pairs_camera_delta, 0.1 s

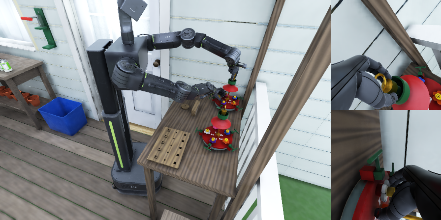R 415 -85 1270, 69 66 30, 30 -64 71, 44, tips 9 13 104, 14 69 105, 3 69 105, -10 70 102, -23 71 92. L 450 -216 1142, 0 78 62, -58 51 -64, 26, tips 13 -20 104, 20 -58 106, 5 -58 105, -8 -34 56, -18 -33 50. Base. Camera 774, 0 -78 -62

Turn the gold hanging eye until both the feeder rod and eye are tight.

R: position x=+0 y=+7 z=+3 rotation rx=-0.7 ry=-0.2 rz=+0.6 grip=+2 thumb thumb_x=+4 thumb_y=-2 thumb_z=+0 index index_x=+4 index_y=+0 index_z=+1 middle middle_x=+0 middle_y=+0 middle_z=+0 ring ring_x=+0 ring_y=+0 ring_z=+0 little little_x=+0 little_y=+1 little_z=+0 | L: position x=+2 y=+0 z=+0 rotation rx=+0.0 ry=-1.2 rz=-0.9 grip=-6 thumb thumb_x=+0 thumb_y=-2 thumb_z=+0 index index_x=+0 index_y=+5 index_z=+0 middle middle_x=+0 middle_y=+4 middle_z=+0 ring ring_x=-1 ring_y=+0 ring_z=+0 little little_x=+0 little_y=+1 little_z=+0 | base forward=+0 left=+0 turn_left=+0.0
